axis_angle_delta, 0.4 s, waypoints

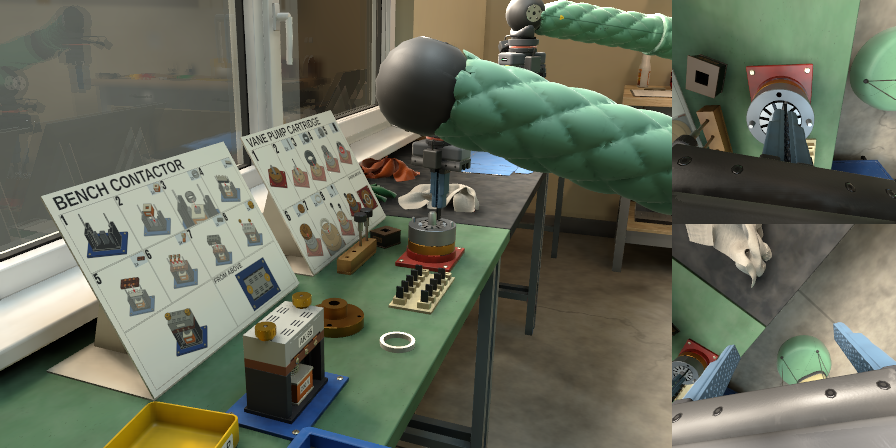R 756 -249 280, 0 1 -100, -32 -95 -1, 110. L 737 120 120, 0 0 -100, -100 -5 0, 3. Camera 51 1210 474, 63 -71 -30, -75 -66 -1

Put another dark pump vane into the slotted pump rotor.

right position: 0.0 0.0 0.0; rotation: -0.61 0.37 0.70 0.1
left position: -0.1 0.1 -0.7; rotation: 0.08 0.09 0.99 0.5; gripper: 0.0
